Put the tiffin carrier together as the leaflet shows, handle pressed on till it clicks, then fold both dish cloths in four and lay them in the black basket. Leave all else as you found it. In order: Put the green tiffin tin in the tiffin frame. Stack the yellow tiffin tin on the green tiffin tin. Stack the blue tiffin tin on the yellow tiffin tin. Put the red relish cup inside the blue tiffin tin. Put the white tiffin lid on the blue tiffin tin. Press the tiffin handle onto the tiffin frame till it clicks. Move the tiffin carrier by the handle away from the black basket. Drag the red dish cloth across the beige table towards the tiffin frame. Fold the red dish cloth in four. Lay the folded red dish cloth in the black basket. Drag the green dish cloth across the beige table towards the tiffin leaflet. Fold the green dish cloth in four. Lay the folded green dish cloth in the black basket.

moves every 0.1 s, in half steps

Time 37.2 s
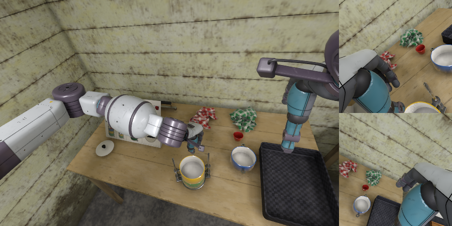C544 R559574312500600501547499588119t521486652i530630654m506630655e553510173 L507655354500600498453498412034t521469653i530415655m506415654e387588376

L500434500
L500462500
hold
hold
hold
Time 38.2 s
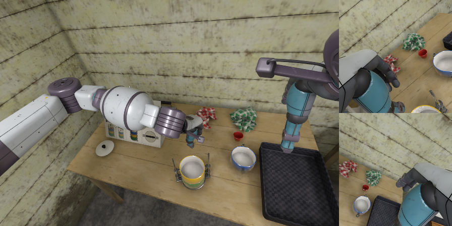C544 R559574312500600501547499588119t521486652i530630654m506630655e557518173 L507646354499600498453498412034t521469653i530415655m506415654e387584377

Re527554504
Re523550506
Re522548509
R498500500e520546511
Re517542507
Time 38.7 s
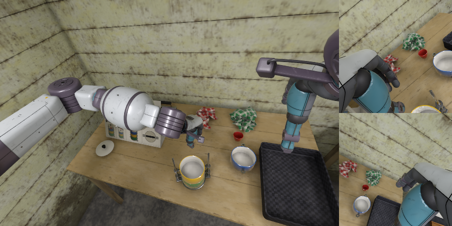C544 R559574312500600501547499588119t521486652i530630654m506630655e564532175 L507646354499600498453498412034t521469653i530415655m506415654e387584377

Re513534508
Re513536508
Re511530508
Re511532508 L500500500
Re509526507
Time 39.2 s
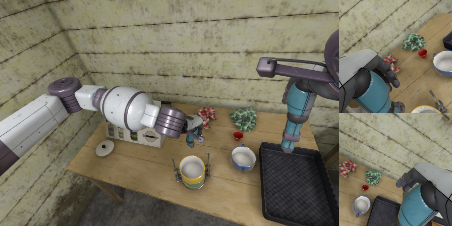C544 R559574312500600501547499588119t521486652i530630654m506630655e567540176 L507645355499600498453498412034t521469653i530415655m506415654e387584377

Re510528509
R500498502e508522509
Re507520505
Re507522507
Re507522507
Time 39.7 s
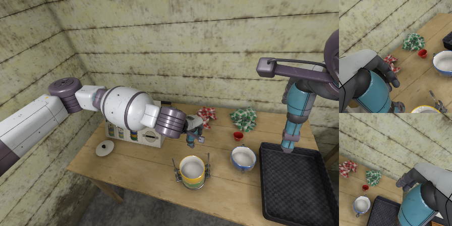C544 R559574312500600501547499588119t521486652i530630654m506630655e569546178 L507646354499600498453498412034t521469653i530415655m506415654e387584377

Re507520505
Re507518507
Re507518507
Re505522507 Le500502500
hold
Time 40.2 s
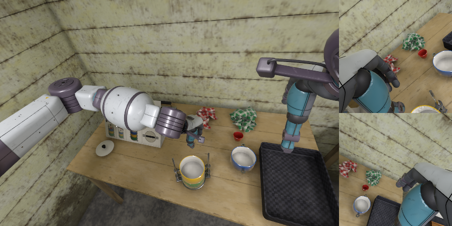C544 R559574312500600500547500588119t521486652i530630654m506630655e570552180 L507646354499600498453498412034t521469653i530415655m506415654e387585377

Re505518507 Le502498498
R500500500
Re504522510
hold
Re504520510
